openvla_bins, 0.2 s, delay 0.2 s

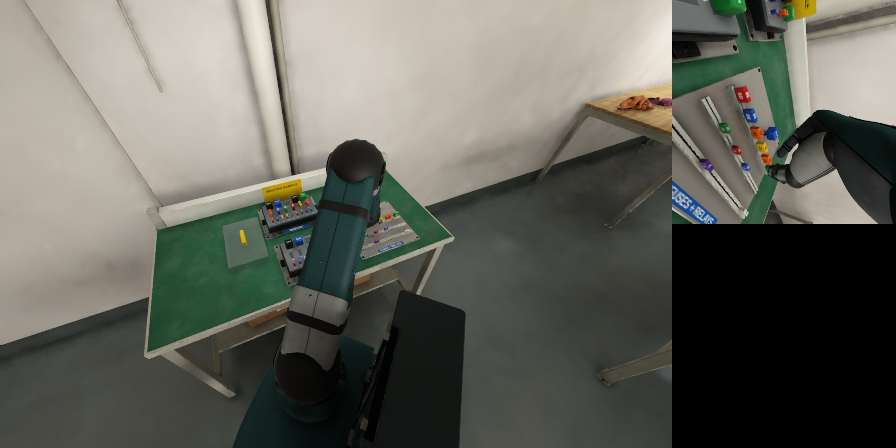R 168 -21 1001, 60 36 72, -38 -67 64, 6, tips 15 32 125, 16 61 126, 6 44 74. Base. Head -68 46. Camera 1618, 0 -69 -72

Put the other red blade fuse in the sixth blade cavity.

129 142 146 129 128 124 16 128 128 128 128 128 128 128 128 128 128 128 128 128 128
